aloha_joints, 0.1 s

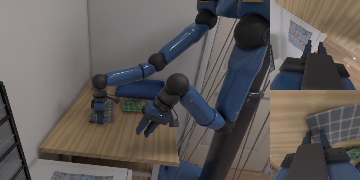R joints -27 48 37 -3 -86 24, 621 48 15, 0 -5 -100, 5 -100 5, 34. L joints 19 -5 139 9 -110 -95, 420 299 151, 43 0 -90, -89 -17 -43, 26. Torso joints 708. Base. Camera 480 828 583, -3 -90 -44, -100 0 6
[0.331, -0.090, 2.434, 0.153, -1.913, -1.650, 0.28, -0.469, 0.833, 0.642, -0.045, -1.494, 0.419, 0.36, 0.708, 0.000, 0.000, 0.000]

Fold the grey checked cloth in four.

[0.331, -0.090, 2.433, 0.154, -1.912, -1.651, 0.28, -0.469, 0.837, 0.629, -0.045, -1.486, 0.420, 0.36, 0.708, 0.000, 0.000, 0.000]
